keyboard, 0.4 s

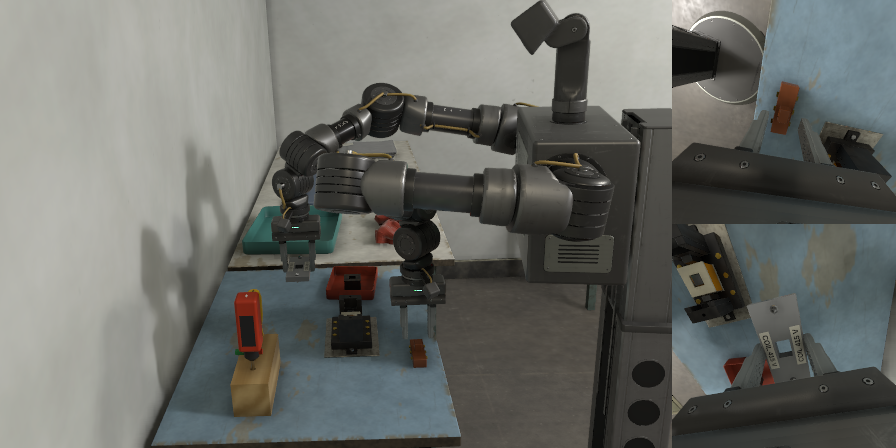R -117 616 1476, 0 100 0, -100 0 2, 53. L 140 688 1261, 0 100 0, -100 0 1, 42. Base. Camera 749, -2 33 94, 100 5 0

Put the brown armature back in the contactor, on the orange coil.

R> x10 L> d1 f2
